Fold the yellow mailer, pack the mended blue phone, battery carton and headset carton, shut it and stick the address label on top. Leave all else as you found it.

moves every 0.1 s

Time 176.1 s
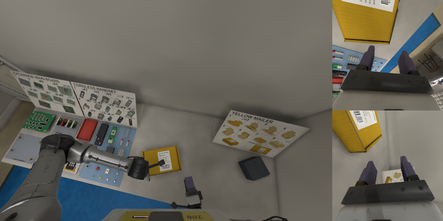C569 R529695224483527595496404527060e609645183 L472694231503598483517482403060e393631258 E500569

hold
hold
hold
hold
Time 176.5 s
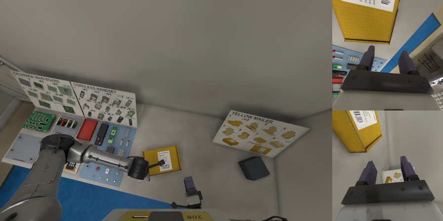C569 R529695225483527595496404527060e609645183 L472694231503598483517482403060e393631258 E500569

hold
hold
hold
hold
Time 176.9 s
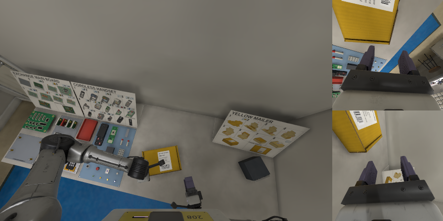C569 R529695225483527595496404527060e609645183 L472694231503598483517482403060e393631258 E500569

done
